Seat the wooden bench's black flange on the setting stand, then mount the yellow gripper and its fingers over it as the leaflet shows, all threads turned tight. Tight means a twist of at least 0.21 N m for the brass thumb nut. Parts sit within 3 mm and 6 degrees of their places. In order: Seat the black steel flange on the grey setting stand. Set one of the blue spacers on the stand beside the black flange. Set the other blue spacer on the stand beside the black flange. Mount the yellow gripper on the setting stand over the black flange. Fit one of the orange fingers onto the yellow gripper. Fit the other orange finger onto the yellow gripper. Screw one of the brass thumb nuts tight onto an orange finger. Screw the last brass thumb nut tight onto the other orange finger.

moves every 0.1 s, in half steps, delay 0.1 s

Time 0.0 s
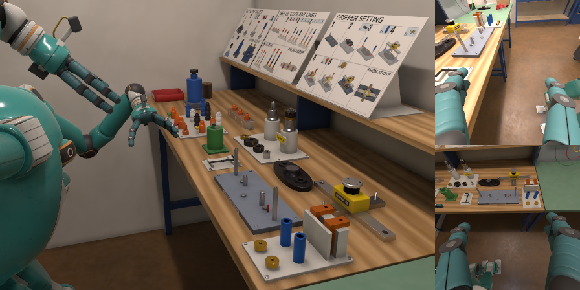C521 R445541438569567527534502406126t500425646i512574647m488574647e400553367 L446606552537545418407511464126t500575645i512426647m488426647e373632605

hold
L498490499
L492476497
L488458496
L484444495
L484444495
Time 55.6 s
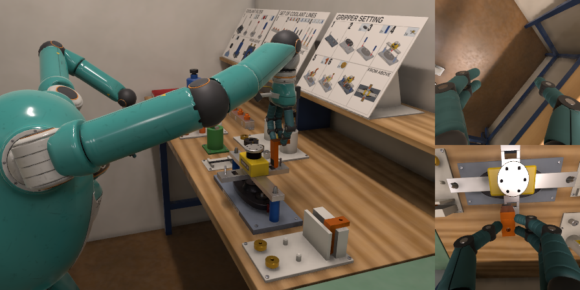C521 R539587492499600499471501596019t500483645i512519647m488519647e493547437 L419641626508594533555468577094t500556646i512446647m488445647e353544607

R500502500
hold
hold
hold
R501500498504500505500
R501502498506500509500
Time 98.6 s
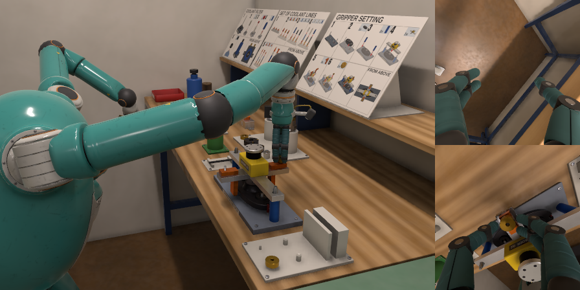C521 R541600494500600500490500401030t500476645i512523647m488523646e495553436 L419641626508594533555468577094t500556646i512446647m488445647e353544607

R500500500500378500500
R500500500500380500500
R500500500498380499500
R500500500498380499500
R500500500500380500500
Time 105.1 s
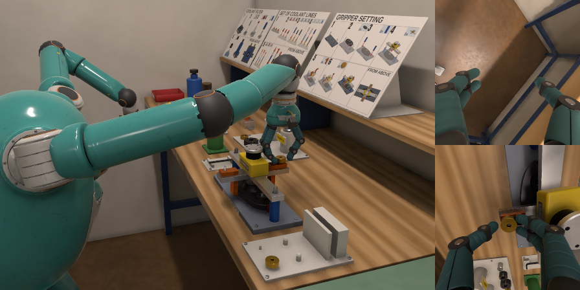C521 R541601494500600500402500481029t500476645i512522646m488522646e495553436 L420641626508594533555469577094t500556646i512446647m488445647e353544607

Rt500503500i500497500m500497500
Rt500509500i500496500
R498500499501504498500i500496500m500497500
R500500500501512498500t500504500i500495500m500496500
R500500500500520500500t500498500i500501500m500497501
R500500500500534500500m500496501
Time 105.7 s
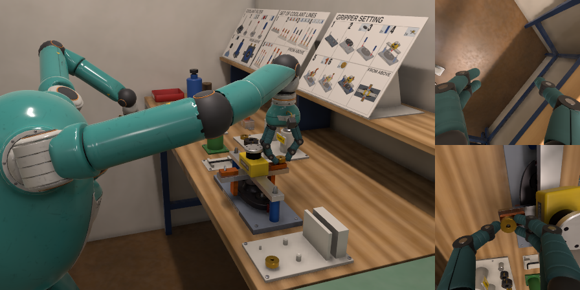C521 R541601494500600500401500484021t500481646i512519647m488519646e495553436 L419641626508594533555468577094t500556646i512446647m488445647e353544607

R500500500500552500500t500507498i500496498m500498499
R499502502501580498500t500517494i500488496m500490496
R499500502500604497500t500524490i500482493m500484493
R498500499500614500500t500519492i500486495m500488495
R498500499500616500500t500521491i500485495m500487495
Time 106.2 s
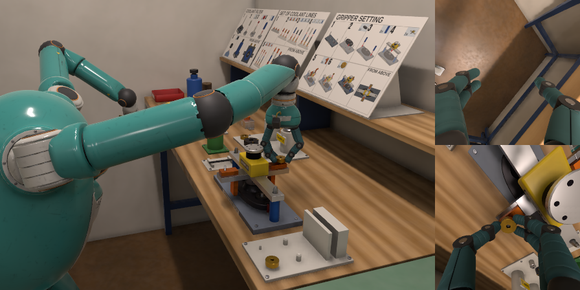C521 R541602494500600500410500543018t500482645i512516646m488517646e494553435 L419641626508594533555468577094t500556646i512446647m488445647e353544607

R500498503500612500500t500522489i500487495m500483493e494488501
R501498506503606500500t500524488i500488495m500478491
R504498505503596500500i500492496m500476491
R509496504501586498500i500494497m500474490
R509496504501574498500i500497499
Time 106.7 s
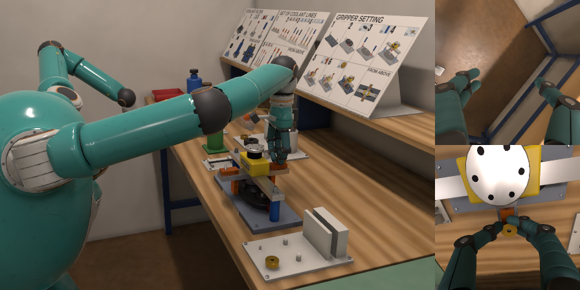C521 R540602493499600499487501599011t500485644i512506643m488521646e494551434 L419641625508594533555468577094t500556646i512446647m488445647e353544606

R509496502501562498500
R512496501501538498500t500522489i500502501m500472489
R513498499
Rt500520490i500505502m500472488
hold
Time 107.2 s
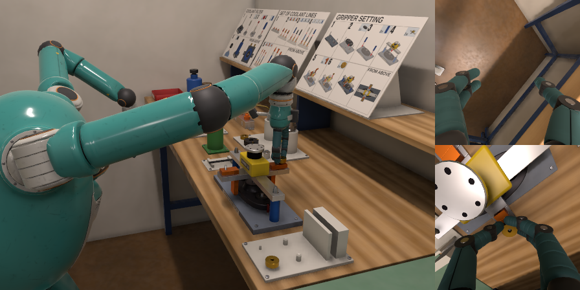C521 R539602494499600500529501596009t500486644i512502642m488522647e494550435 L419641626508594533555468577094t500556646i512446647m488445647e353544607

Rt500515493m500479492
R512498497500504497500t500505498i500501500m500492498
R512494497t500499500i500500499m500501500
R511476498500500500500t500498500i500502500m500502500
R511456495500496500500t500498500i500504501m500503500
R506450482501482498500t500497500i500506501m500504500
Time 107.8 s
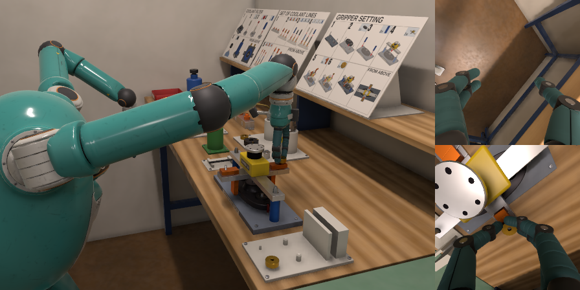C521 R539600494499600499530501595013t500483645i512503641m488524647e494549435 L419641626508594533555468577094t500556646i512446647m488445647e353544607

R494460464500464500500t500488501i500520504m500510500
R487478433500440500500t500488501i500521504m500506500
R482494410500422500500i500518503m500502499
R481512397500410500500t500495500i500511501
R480524396498402499500
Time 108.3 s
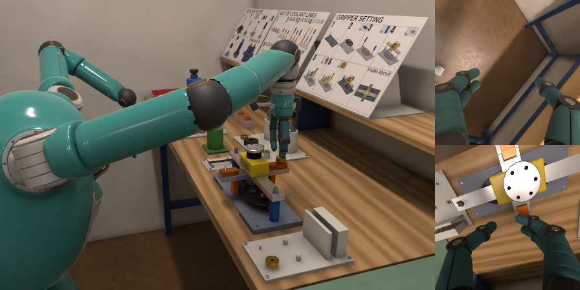C521 R538592481500600500488500599038t500472645i512524646m488531647e493546421 L419641626508594533555468577094t500556646i512446647m488445647e353544607

R479530400497398500500i500503501
R481532404499398502500
R481534407499398502500
R483534408499398502500e467514416
R483538408499398502500e462512420
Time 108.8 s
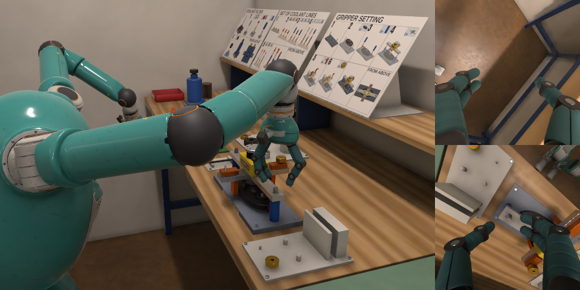C521 R533599454501600500413501549043t500470645i512529647m488530646e488551393 L419641626508594533555468577094t500556646i512446647m488445647e353544607

R483540405499398502500e458512422
R481544401499398502500
R482542400500400500500
R481544407500414500500
R485536422500432500500
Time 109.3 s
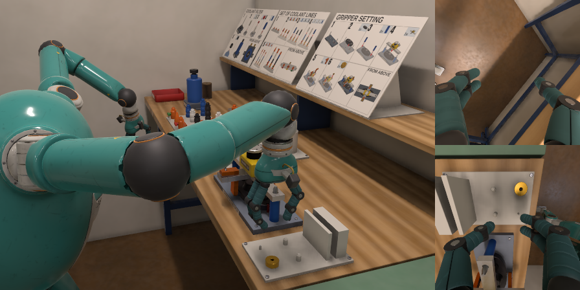C521 R528610427500600500409500458043t500470645i512529647m488529646e476554372 L419641626508594533555468577094t500556646i512446647m488445647e353544607

R491524448500454500500
R495512474500476500500
R497506490
R500502497500498500500
hold
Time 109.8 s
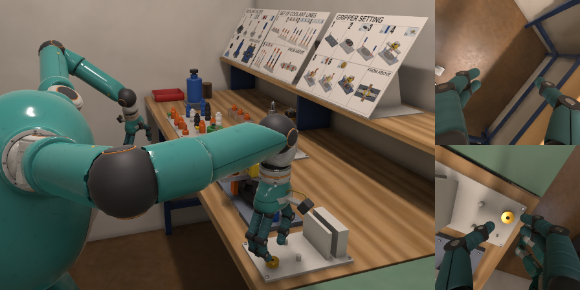C521 R525616415500600500431500428043t500470645i512529647m488529646e468555364 L419641626508594533555468577094t500556646i512446647m488445647e353544607

hold
R503516500499500502500t500504500i500495500m500496500
R506534499m500495500
R503538500t500504500i500494500
R501532498t500504500i500494500m500495500
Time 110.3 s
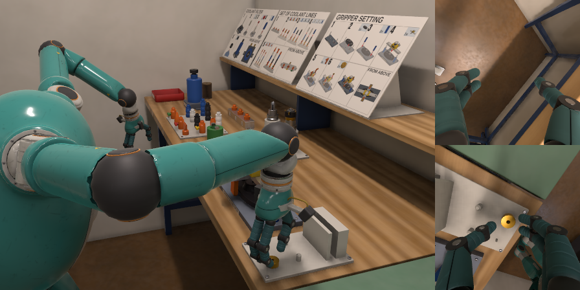C521 R526621415499600500431500427036t500473645i512526647m488526646e469556365 L419641626508594533555468577094t500556646i512446647m488445647e353544607

R500518500t500504500i500494500m500495500
R500506500t500504500i500494500m500495500
Rt500504500i500494499m500495500
Rt500504500i500494499m500495500
Rt500504500i500495500m500495500
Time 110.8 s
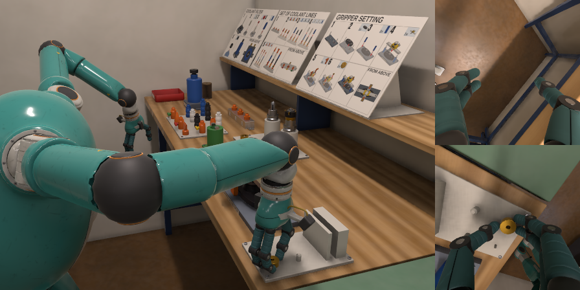C521 R526624414499600500431500427023t500478645i512518647m488520647e469557365 L419641626508594533555468577094t500556646i512446647m488445647e353544607

Rt500499500i500499500m500499500
Rt500509497i500494498m500494498
Rt500518492i500487494m500487494
R500498500t500525489i500481492m500481492
R500486500
R499470502498498499500m500481493
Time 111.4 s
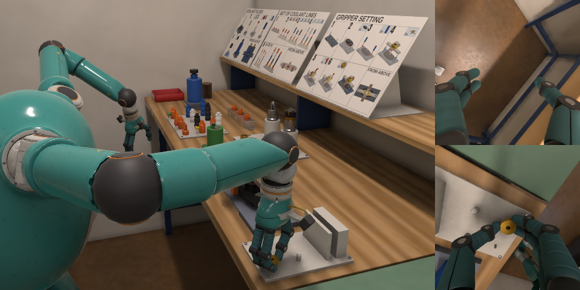C521 R526624414499600500431500427017t500481644i512515646m488517646e469557365 L419641626508594533555468577094t500556646i512446647m488445647e353544607

R497462508498488499500
R494458518500474500500
R487460538500448500500m500481492
R481464556500426500500e517490520
R478470563499412502500e523488527
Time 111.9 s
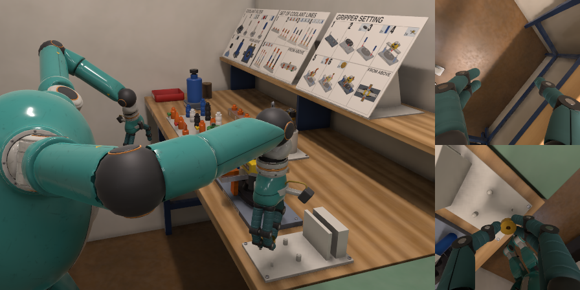C521 R524613420500600500455500411017t500482644i512514646m488517646e470555366 L419641625508594533555468577094t500556646i512446647m488445647e353544607

R477470565499404502500
R478474563500402500500
R481476560500402500500
R482476559500402500500
R482478559500402500500
